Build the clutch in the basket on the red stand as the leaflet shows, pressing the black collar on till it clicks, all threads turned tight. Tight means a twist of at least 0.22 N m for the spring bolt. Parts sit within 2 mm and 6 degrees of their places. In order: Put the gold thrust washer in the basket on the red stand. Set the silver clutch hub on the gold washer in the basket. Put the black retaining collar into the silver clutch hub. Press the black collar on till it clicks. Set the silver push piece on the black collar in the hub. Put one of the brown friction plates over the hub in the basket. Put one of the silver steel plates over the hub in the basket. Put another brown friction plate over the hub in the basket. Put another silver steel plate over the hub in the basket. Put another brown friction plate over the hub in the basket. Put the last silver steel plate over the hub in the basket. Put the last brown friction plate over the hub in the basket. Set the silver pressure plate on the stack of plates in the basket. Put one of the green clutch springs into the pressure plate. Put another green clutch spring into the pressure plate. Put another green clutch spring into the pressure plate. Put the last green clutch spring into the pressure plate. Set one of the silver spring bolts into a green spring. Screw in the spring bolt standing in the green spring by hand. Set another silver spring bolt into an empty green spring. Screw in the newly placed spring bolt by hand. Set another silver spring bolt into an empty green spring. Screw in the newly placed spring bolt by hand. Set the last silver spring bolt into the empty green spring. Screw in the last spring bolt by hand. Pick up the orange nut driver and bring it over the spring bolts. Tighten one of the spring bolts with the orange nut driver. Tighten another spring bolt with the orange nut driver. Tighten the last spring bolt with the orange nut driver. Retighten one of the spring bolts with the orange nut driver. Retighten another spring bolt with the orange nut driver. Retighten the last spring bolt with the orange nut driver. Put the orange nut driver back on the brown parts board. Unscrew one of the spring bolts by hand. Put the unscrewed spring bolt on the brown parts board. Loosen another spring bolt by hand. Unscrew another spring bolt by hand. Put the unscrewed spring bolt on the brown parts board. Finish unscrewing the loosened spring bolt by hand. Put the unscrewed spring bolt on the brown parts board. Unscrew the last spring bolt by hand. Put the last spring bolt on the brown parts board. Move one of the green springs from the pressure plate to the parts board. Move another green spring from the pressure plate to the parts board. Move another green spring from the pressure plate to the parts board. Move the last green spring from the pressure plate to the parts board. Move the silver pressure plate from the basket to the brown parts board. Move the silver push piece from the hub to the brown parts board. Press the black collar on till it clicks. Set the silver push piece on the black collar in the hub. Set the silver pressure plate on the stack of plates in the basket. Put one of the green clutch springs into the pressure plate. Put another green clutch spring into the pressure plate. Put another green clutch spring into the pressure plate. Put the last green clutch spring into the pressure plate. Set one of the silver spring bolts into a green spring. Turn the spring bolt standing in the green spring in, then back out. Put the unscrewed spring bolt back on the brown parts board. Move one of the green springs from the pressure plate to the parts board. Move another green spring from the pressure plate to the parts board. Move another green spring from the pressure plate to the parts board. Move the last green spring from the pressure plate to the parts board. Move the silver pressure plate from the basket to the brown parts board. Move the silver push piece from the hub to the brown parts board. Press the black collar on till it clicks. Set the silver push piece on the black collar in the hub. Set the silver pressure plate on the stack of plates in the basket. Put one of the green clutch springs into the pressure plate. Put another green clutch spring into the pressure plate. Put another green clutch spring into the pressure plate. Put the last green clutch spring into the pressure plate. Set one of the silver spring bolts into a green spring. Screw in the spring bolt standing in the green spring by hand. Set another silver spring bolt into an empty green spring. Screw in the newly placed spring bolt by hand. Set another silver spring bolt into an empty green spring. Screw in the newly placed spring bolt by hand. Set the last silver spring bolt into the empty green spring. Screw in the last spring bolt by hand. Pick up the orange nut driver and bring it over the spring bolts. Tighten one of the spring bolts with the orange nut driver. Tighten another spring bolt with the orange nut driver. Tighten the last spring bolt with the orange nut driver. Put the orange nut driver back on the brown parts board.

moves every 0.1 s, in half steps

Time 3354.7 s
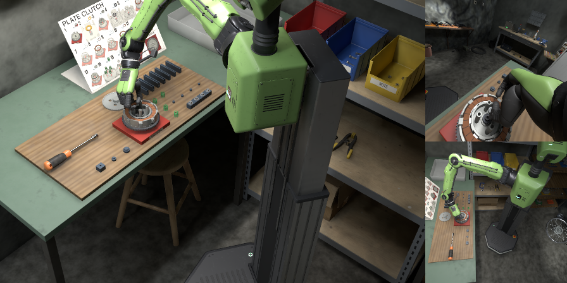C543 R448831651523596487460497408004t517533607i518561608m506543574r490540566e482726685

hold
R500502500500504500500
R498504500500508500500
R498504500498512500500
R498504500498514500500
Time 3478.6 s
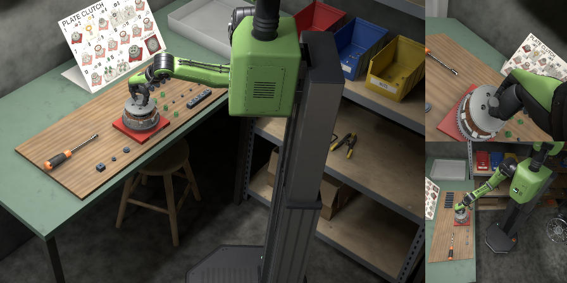C543 R450829657500600500421500562011t515527624i515563625m507544563r490543556e540799656

R500502500
R500504498
hold
Rt501520494i503482494m500501500r500501499
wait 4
R502502500
hold
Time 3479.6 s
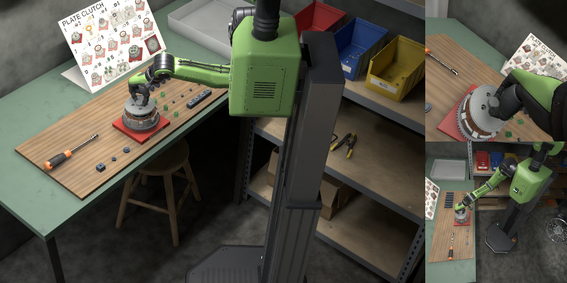C543 R450829657500600500421500562011t515528624i515563625m507545563r490544555e541800656

R502502498500500498500
hold
R502502498
hold
hold
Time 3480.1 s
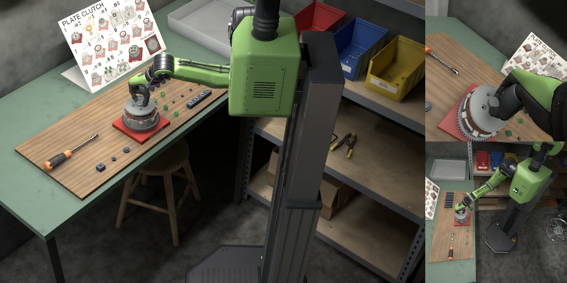C543 R451829657501600500421501562011t514528624i515564625m507545563r490544555e541800656

hold
R500500500
hold
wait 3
R500502498
R500506498500498500500
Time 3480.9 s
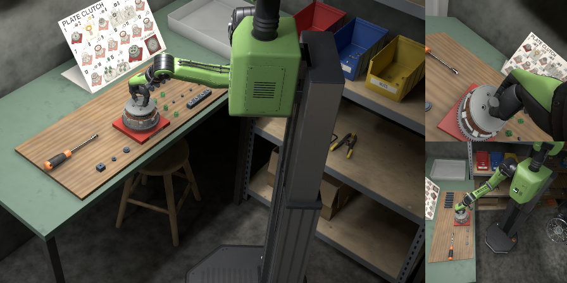C543 R451829657501600500421501562011t514528624i515564625m507545563r490544555e541800656

R502510498
R502512500
R500512500498500500500
R500512498
R500510498
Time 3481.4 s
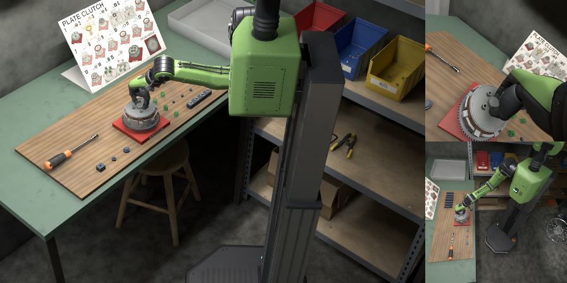C543 R451832657501600499421501561011t514528624i515564625m507545563r490544555e542800655

R502510500
R500510500
R500508500
R500504498500498500500
hold
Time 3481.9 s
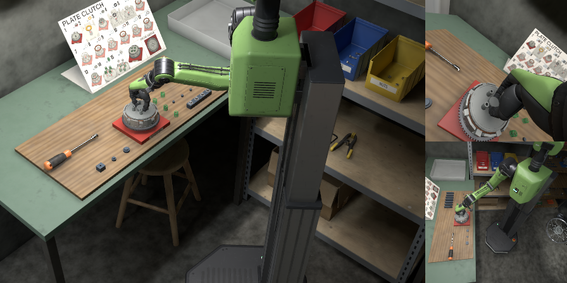C543 R451835657501600498421501561011t514528624i515564625m507545563r490544555e542800655

R500498498500500500500
hold
hold
hold
R502500500
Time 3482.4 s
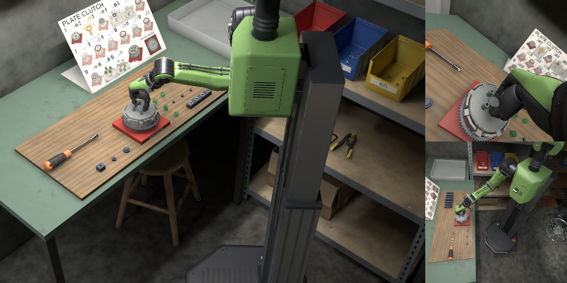C543 R451835657501600498421502561011t514528624i515564625m507545563r490544555e542800655

R502500500498502502500
R502500500498504502500
R500500500498504502500
R500500500498504502500
R500500500496506502500
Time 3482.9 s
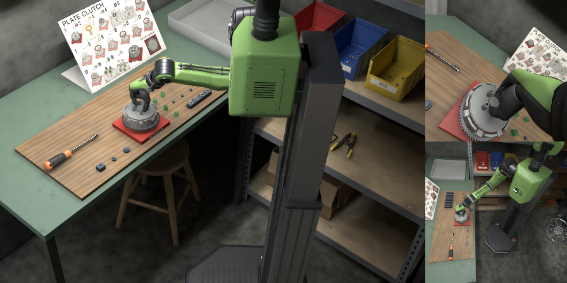C543 R451835657499600497422501563011t514528624i515564625m507545563r490544555e543800655

R502498500496506502500
hold
R502500500498504502500t503519494
R500500500498504502500
hold
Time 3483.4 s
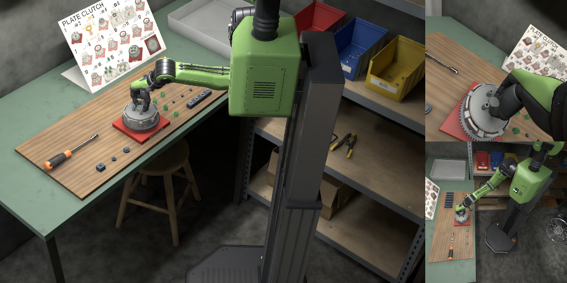C543 R451835657497600495425501566011t514528624i515564625m507545563r490544555e544800656

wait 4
R500500498t501510498i501490498
Rt499500500i500499500
Rt500498500i500501500
Rt500498500i500502500
Rt500497500i500504500
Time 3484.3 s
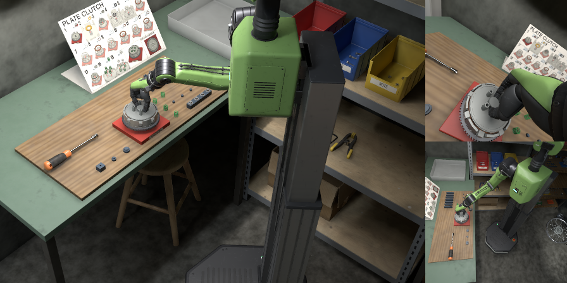C543 R451835657497600494425501566015t514525624i515566626m507545563r490544555e544800656

Rt500497500
Ri500504500m500499502r500499502
Rt501499500m500499505r500499505
Rm500498507r500499505
Rm499499507r500499505
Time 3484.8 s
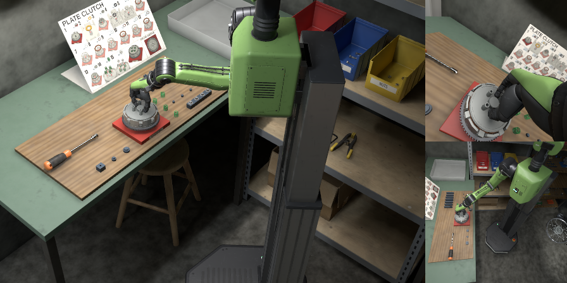C543 R451835657497600494425501566019t514523624i515571626m507544568r490542560e543800656

R500498500m499500506r500499505
R500494500502498498500m500500502r500499504
R500490498504494496500m500500502r500499503
R500486498506492496500r500499502
R500480498506494496500
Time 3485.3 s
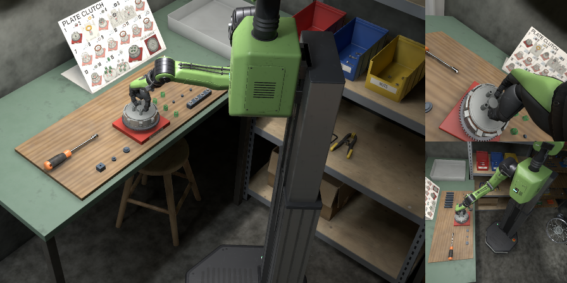C543 R451833657499600497423501564019t515523624i515571626m506543573r490541565e543800655

R498474500506496496500
R498472500m500501501
R500474500502502498500
R500482498
R500490500
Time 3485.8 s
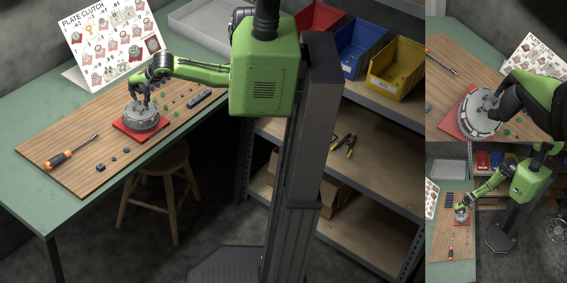C543 R451827657501600500423501563020t515523624i515571626m506544574r490540566e539800656

R500498500
hold
hold
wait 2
R500490500e500490500
R500474500e500474500
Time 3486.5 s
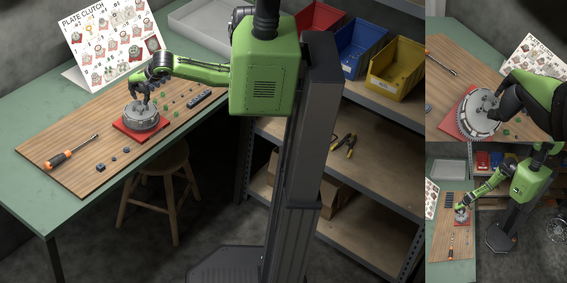C543 R451825657501600500423501563020t515523624i515571626m506544574r490540566e539799656

R500456500e498460500
R500446500e496454500
R500442500e496452502
R500446500e498452502
R502456500e502454500
